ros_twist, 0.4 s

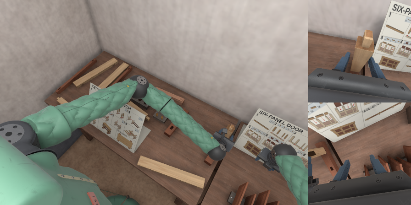R 823 -409 201, 14 1 -99, 0 -100 0, 60. L 851 -182 159, 85 11 -52, 13 -99 0, 56. Base. Camera 234 -222 1193, 38 40 -83, 71 -70 -1

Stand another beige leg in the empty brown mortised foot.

right_twist: {linear: {x: -0.022, y: 0.082, z: 0.001}, angular: {x: 0.08, y: 0.09, z: -0.17}}
right_gripper: {position: 0.056}
left_twist: {linear: {x: -0.109, y: 0.120, z: 0.105}, angular: {x: -0.02, y: 0.23, z: -0.03}}
left_gripper: {position: 0.056}
cmd_vel: {linear: {x: 0.000, y: 0.000}, angular: {z: 0.002}}
